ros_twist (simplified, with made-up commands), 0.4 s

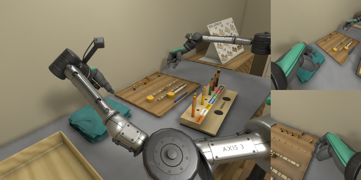R 743 -223 77, -6 53 -85, 99 12 0, 9, tips 15 29 125, 15 63 125, 6 44 74, -10 40 66, -22 39 60. L 610 336 196, -20 -53 -82, -94 35 0, 14, tips 15 -27 124, 15 -67 126, 6 -44 74, -10 -40 66, -21 -40 59. Base. Camera 121 638 489, 66 -58 -48, -68 -73 -7

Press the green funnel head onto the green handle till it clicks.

right_twist: {linear: {x: 0.001, y: -0.002, z: 0.002}, angular: {x: 0.00, y: 0.00, z: 0.00}}
right_gripper: {position: 0.009}
right_thumb: {thumb_x: 0.000, thumb_y: 0.000, thumb_z: 0.000}
right_index: {index_x: 0.000, index_y: 0.000, index_z: 0.000}
right_middle: {middle_x: 0.000, middle_y: 0.000, middle_z: 0.000}
right_ring: {ring_x: 0.000, ring_y: 0.000, ring_z: 0.000}
right_little: {little_x: 0.000, little_y: 0.000, little_z: 0.000}
left_twist: {linear: {x: -0.002, y: 0.000, z: 0.001}, angular: {x: 0.00, y: 0.00, z: 0.00}}
left_gripper: {position: 0.013}
left_thumb: {thumb_x: 0.000, thumb_y: 0.000, thumb_z: 0.000}
left_index: {index_x: 0.000, index_y: 0.000, index_z: 0.000}
left_middle: {middle_x: 0.000, middle_y: 0.000, middle_z: 0.000}
left_ring: {ring_x: 0.000, ring_y: 0.000, ring_z: 0.000}
left_little: {little_x: 0.000, little_y: 0.000, little_z: 0.000}
cmd_vel: {linear: {x: 0.000, y: 0.000}, angular: {z: 0.000}}
